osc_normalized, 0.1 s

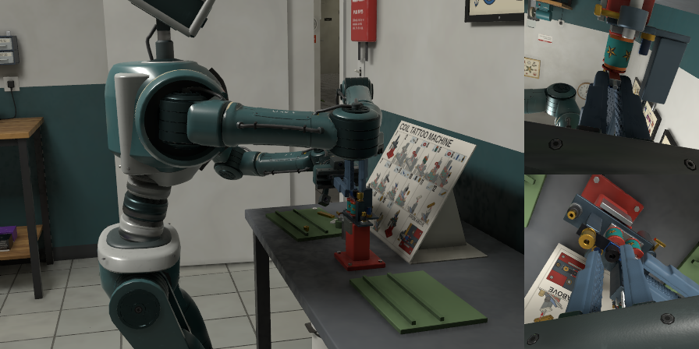R 434 -67 1031, 0 -1 -100, -74 67 0, 18. L 433 -23 1006, 1 -99 -17, 100 1 0, 9. Base. Camera -25 -1442 1379, 17 96 -22, 98 -18 -3

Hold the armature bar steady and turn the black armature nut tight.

[-0.001, 0.001, -0.008, -0.002, 0.015, 0.335, 0.67, 0.000, 0.000, 0.000, 0.000, 0.000, 0.000, 0.89, 0.000, 0.000, 0.000]
